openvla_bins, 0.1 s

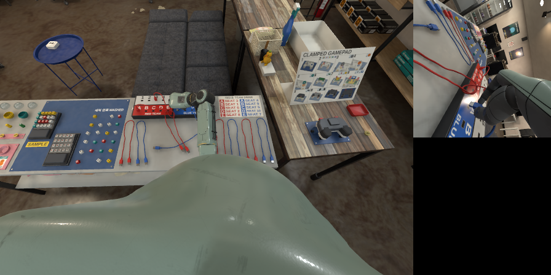R -169 -184 966, -18 -6 98, -98 -8 -19, 2, tips 21 40 149, 21 69 150, 8 54 78, -13 51 69. Base. Camera 846, 0 -47 -88

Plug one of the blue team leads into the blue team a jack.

128 128 129 128 128 128 0 128 128 128 128 128 128 128 128 128 128 128 128 128 128 128
